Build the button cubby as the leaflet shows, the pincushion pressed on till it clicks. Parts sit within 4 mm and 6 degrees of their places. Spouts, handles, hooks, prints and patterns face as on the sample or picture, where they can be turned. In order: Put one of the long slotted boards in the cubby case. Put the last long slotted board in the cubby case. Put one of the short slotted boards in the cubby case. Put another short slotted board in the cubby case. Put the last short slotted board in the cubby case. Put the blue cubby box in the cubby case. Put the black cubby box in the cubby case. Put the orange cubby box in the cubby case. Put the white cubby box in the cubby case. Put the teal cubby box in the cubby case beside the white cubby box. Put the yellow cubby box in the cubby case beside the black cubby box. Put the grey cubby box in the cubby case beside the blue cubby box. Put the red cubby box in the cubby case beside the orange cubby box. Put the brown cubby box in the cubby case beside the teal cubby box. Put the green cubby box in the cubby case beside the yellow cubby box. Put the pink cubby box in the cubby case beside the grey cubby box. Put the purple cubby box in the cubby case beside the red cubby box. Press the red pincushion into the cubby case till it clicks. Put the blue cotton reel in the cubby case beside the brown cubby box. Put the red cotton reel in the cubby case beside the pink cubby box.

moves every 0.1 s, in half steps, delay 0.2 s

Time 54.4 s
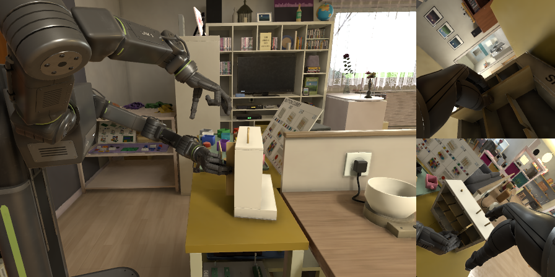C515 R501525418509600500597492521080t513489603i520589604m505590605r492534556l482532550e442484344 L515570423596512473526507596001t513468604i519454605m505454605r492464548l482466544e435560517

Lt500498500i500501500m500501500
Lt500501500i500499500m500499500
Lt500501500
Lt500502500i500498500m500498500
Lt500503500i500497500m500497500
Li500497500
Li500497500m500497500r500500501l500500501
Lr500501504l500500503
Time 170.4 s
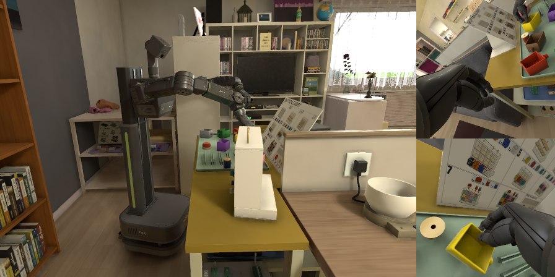C515 R547585564487598512571517432000t513534604i520545605m505545605r491535548l482535543e471513543 L559558671508599489441514580006t512469604i520452605m505451605r492466555l482467550e483520740

R496506500500524500500t500504499i500498499m500498499r500501500
Rt500499500i500501500m500501500r500499500
Rt500499500i500502500m500501500r500499500
Rt500499500i500502500m500502500
Rt500498500i500503500m500503500
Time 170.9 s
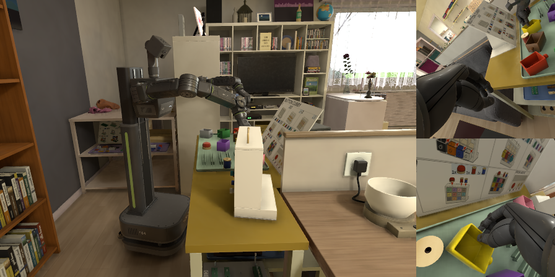C515 R547588564491599515551517416000t513533605i520546605m505545605r491535547l482535543e473514547 L559558671508599489441514580006t512469604i520452605m505451605r492466555l482467550e483521740

Rt500496500i500504500m500504500
Rr500500501
Rr500500503l500499503
Rm500501500
Rr500499505l500498505
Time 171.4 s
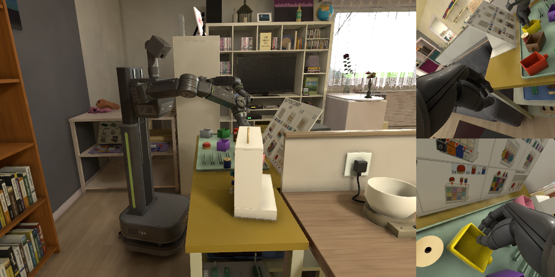C515 R547588564491599515551517416008t513529605i520550605m505550605r491534548l482535543e473514547 L559558671508599489441514580006t512469604i520452605m505451605r492466555l482467550e483521740

Rm500501500
Rr500500504l500500502
Rl501500501
Rr500500502l501500501
hold
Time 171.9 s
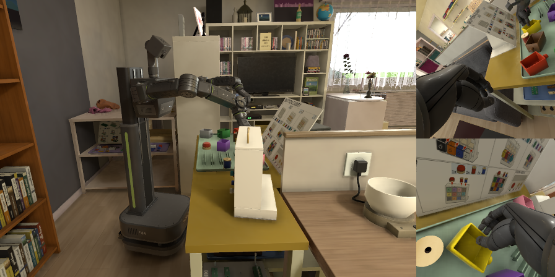C515 R547588564491599515551517416010t513528605i520551605m505551605r492533553l482533548e473514547 L559558671508599489441514580006t512469604i520452605m505451605r492466555l482467550e483521740

Rl500500501
Rl500500501
R497498496
hold
R497500496
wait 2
R494486499499492497500
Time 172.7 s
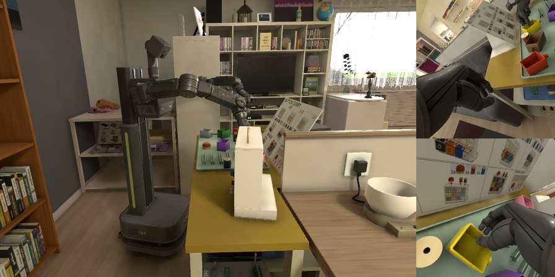C515 R547588564491599515551517416010t513528605i520551605m505551606r492533555l482533550e473514547 L559558671508599489441514580006t512469604i520452605m505451605r492466555l482467550e483521740

R491470500499482493500
R488446501498462487500
R483428502497446485500
R480422503494434481500e449452443
R478428502495428479500e444462440
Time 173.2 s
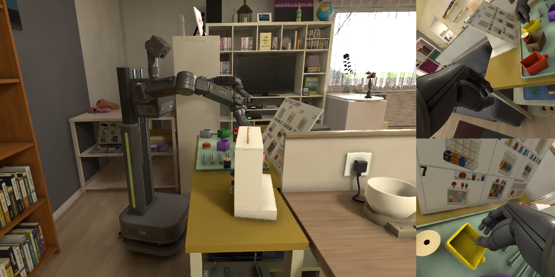C515 R546580564495599512567512427011t513528605i520551605m505551606r492533555l482533550e469509541 L559558671508599489441514580006t512469604i520452605m505451605r492466555l482467550e483521740

R478444502495426479500e443474442
R478460502495426479500
R480478503495426479500
R480496503495424479500
R478518502495424479500e459526458
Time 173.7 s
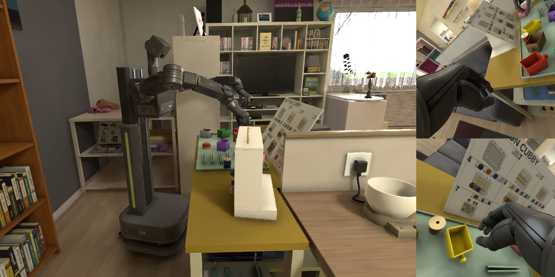C515 R542569565504600507595498468011t513528605i520551605m505551606r492533555l482533550e458503530 L559558671508599489441514580006t512469604i520452605m505451605r492466555l482467550e483520740

R478534502495426479500
R478552502495428479500e474548468
R481560501497432480500e482556474
R485554499497446485500e488556480
R489540499498462487500
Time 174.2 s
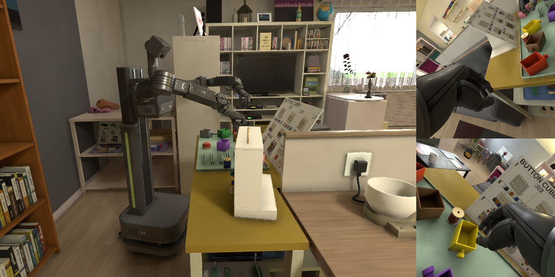C515 R538575566516598508595483525011t513528605i520551605m505551606r492533555l482533550e449509521 L559558671508599489441514580006t512469604i520452605m505451605r492466555l482467550e483521740

R493522501
R495510502499492497500
hold
hold
hold
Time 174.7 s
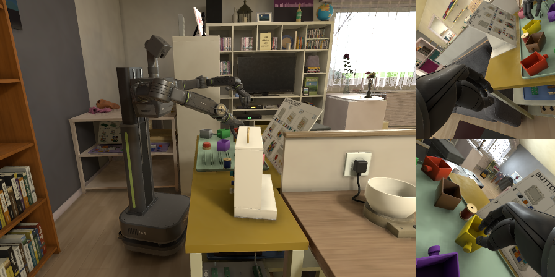C515 R537582566520597511586477546011t513528605i520551605m505551606r492533555l482533550e447517518 L559558671508599489441514580006t512469604i520452605m505451605r492466555l482467550e483520740

R497504501
R497512501500498500500
R497522501
R497526501
R497526501
R497520501
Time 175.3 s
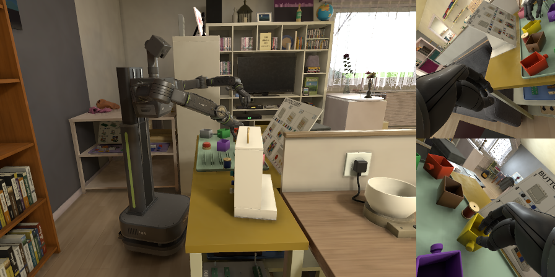C515 R537585566520597511586478547011t513528605i520551605m505551606r492533555l482533550e448519518 L559558671508599489441514580006t512469604i520452605m505451605r492466555l482467550e483520740

hold
R497504501
hold
Rt500503500i500498500m500497500
Rt500505500i500496500m500494500
hold
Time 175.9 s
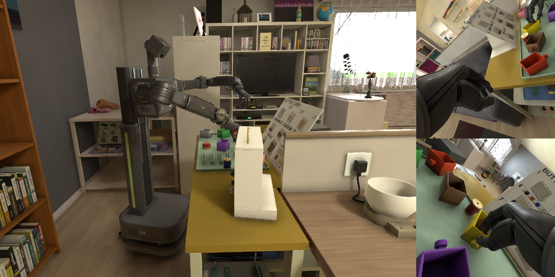C515 R537587566520597511586477547010t512528605i520551605m505551606r492533555l482533550e448520518 L559558671508599489441514580006t512469604i520452605m505451605r492466555l482467550e484520740

Rt500505500i500496500m500494500
Ri500496500m500495499
Rt500500499i500496500m500499499
R498498499t500502499i499496500m500498499
R496490498500506500500t501508497i499498499m500496498
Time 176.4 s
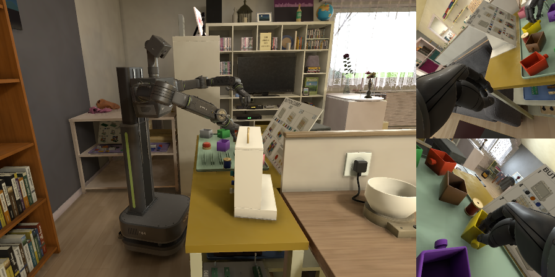C515 R537588566520597511586477547001t513533605i521546605m505545606r492533555l482533550e448520518 L559558671508599489441514580006t512469604i520452605m505451605r492466555l482467550e483520740

R495480493500512500500t501514496i498497498m499494497r500500498l500500498
R487468473500518500500t502517494i498496497m499492496l501500498e473498483
R481462447500524500500i498494497r500500497
R473464415500524500500t501513495l501501498
R466468393501522498500r500500498
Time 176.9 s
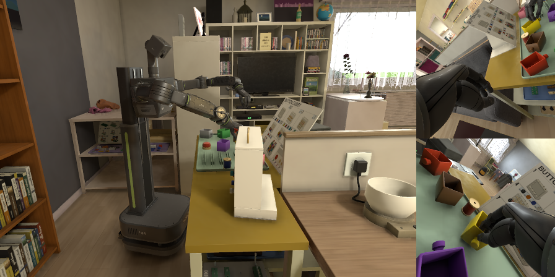C515 R537585564520597509588478542000t513534604i520546605m505545606r492533554l482533549e446519517 L559558671508599489441514580006t512469604i520452605m505451605r492466555l482467550e483520740

R461472379501520498500r500500498l500500498
R461474374500520500500
R459476374500520500500r500500498l500500498
R461476374499520502500e431500481
R461476374500520500500r500500498l500501498e438504485
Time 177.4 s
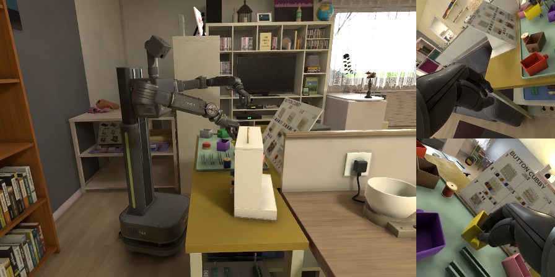C515 R530578541522597506594477526000t513535604i519546605m505545606r492533551l482533546e430519509 L559558671508599489441514580006t512469604i520452605m505451605r492466555l482467550e483521740

R461476374500520500500e445506489
R459476374500520500500e450508491
R459476374498520499500t500513495r500501499l500501499
R461476374497520501500
R461476374497520501500
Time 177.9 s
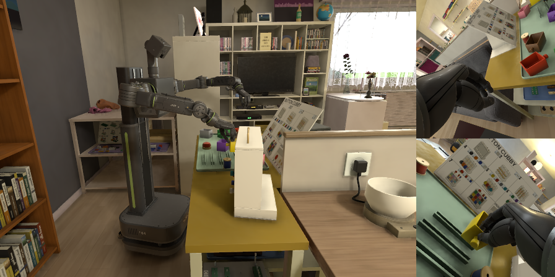C515 R521573513523597503597477511000t513535604i519546605m505545606r492533549l482534544e416521506 L559558671508599489441514580006t512469604i520452605m505451605r492466555l482467550e484520740

R461476374500520500500
R461476374500520500500r500501499
R461474374500520500500
R463474378498518499500
R471478394498516499500
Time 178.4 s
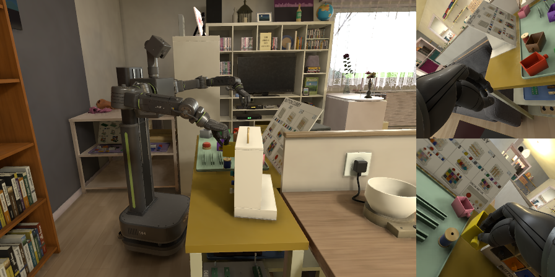C515 R511568482523597500597477495000t512535604i519546605m505545606r492535548l482535543e409523505 L559558671508599489441514580006t512469604i520452605m505451605r492466555l482467550e484521740

R485482415497514501500e529490504
R498490444r499501499
R507492470497506501500
hold
hold
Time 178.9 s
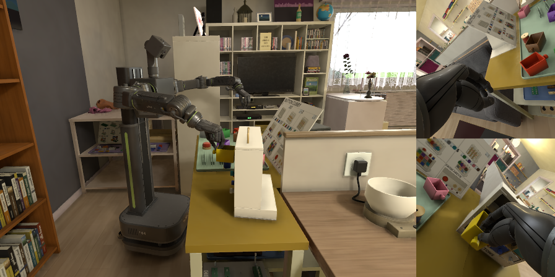C515 R507564462522597497596477485000t512535604i519546605m505545606r492535547l482535543e412522506 L559558671508599489441514580006t512469604i520452605m505451605r492466555l482467550e484521740

hold
R499498502
hold
hold
hold
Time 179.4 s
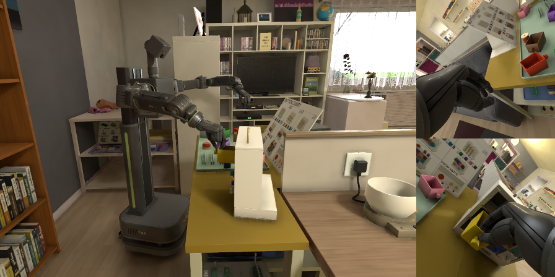C515 R508564461522597496596477484000t512535604i519546605m505545606r491536547l482535543e414521506 L559558671508599489441514580006t512469604i520452605m505451605r492466555l482467550e484521740

hold
R498496504
R499496506
hold
Rt499512495
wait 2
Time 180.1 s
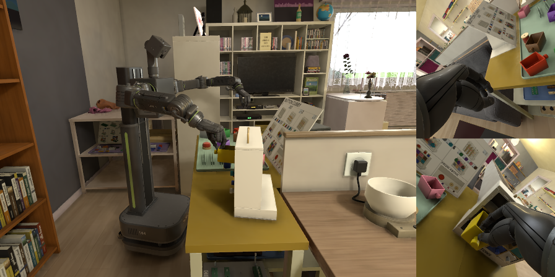C515 R508564461522597496596477484000t512535604i519546605m505545606r491536547l482535543e414521506 L559558671508599489441514580006t512469604i520452605m505451605r492466555l482467550e484521740

R499498502498496499500
R502500501495490497500
R506500501492488498500
R511500501492488498500
R512500499
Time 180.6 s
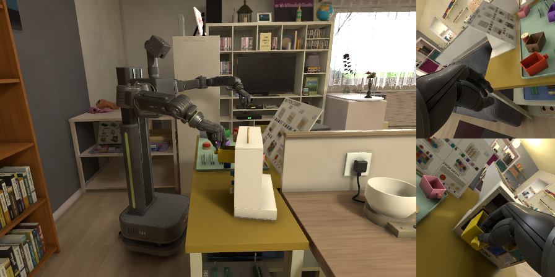C515 R509564461523597495597476489000t512534604i519546605m505545606r491536547l482535543e415522506 L559558671508599489441514580006t512469604i520452605m505451605r492466555l482467550e484521740

R512498499498496499500
R509498500
hold
hold
hold
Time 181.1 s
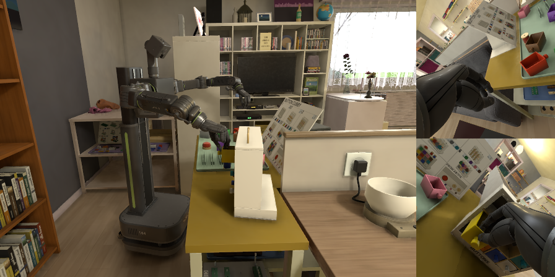C515 R511565461524597494597476493000t512534604i519546605m505545606r491536547l482535543e418522506 L559558671508599489441514580006t512469604i520452605m505451605r492466555l482467550e484521740

R504498500499500497500
R513498500497500494500
R530498500496500482500
R539498498493500471500
R535500498494502465500
R524500497496502466500t500509497i500495498m499494497
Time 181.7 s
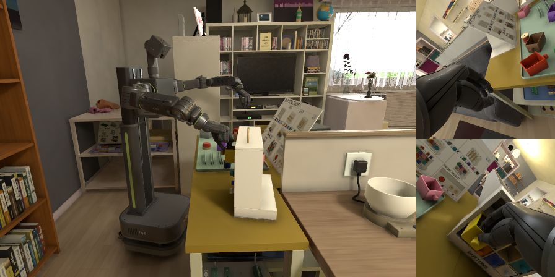C515 R516565460532594492594467494000t512534604i519546605m505545606r491536547l482535543e420524507 L559558671508599489441514580006t512469604i520452605m505451605r492466555l482467550e484521740

R511498497503508470500t500503499i500498499m500498499
R504494497509512471500t500499500i500501500m500501500
R500492500509510471500t500499500
R496490503504506472500t500498500i499502500m500501499e478536499
R495486502500502479500t500498500m500501499
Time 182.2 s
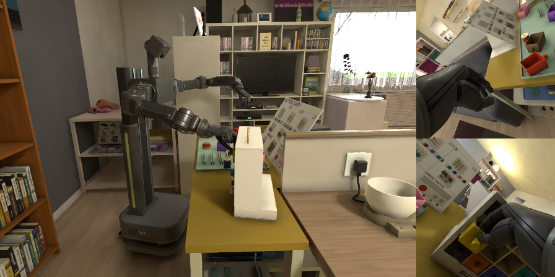C515 R520564459551585491585448489001t512533604i520547605m505547606r491536547l482535543e418528506 L559558671508599489441514580006t512469604i520452605m505451605r492466555l482467550e484521740

R493484501498500487500i500502500
R487484502i500501500m500501500
R479492505i500499500m500502500r500500501l500500501
R465500506502500501500i500499500r501497503l500500503
R455510508503500504500t501499500m500501500r500498505l500498504
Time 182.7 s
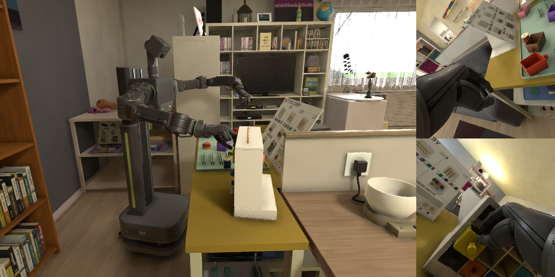C515 R519562459561579490578439488005t512531605i519550605m505548606r491536547l482535543e414533506 L559558671508599489441514580006t512469604i520452605m505451605r492466555l482467550e484520740

R455524508501500510500i501500500r500499503l500499503e464500499
R462534507503500515500r500500502l501498503e478504499
R486536504502500517500r500501503e504508500
R507530499502500517500l501499502e526510503
R528518499r500500503
